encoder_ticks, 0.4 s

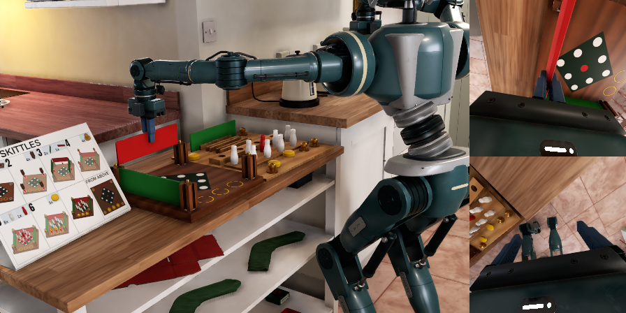R joints 120 41 -93 108 -64 99 -111, 389 -150 1049, 0 0 -100, 0 -100 0, 110. L joints 96 81 -98 53 -88 89 -92, 375 690 875, 0 0 -100, -90 -44 0, 7. Torso joints 307. Base. Camera -1144 1167 1295, 85 -43 -30, -46 -89 -4
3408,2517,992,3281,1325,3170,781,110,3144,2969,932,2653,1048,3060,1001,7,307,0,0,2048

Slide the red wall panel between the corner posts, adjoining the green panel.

3408,2517,992,3281,1325,3170,782,110,3132,2968,929,2651,1055,3048,1001,0,307,0,0,2048
